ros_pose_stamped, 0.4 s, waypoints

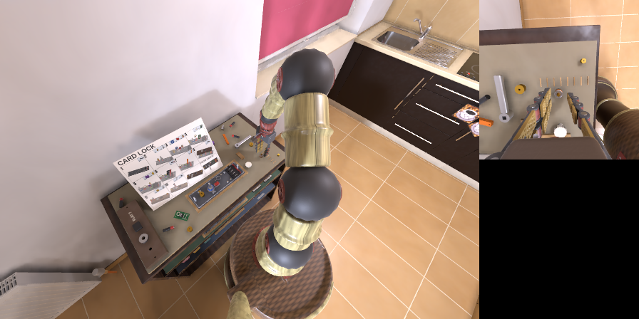R 486 -245 69, 0 0 -100, -98 -22 0, 36. Base. Camera 38 155 901, 47 -26 -84, -49 -87 0
pose: {position: {x: 0.4860, y: -0.2454, z: 0.0690}, orientation: {x: -0.781, y: 0.624, z: 0.001, w: 0.000}}
gripper: {position: 0.0359}
base: {forward: 0.0000, left: 0.0000, turn_left: 0.000}

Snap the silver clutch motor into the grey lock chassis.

pose: {position: {x: 0.4869, y: -0.2442, z: 0.0403}, orientation: {x: -0.781, y: 0.624, z: 0.001, w: 0.000}}
base: {forward: 0.0000, left: 0.0001, turn_left: 0.000}
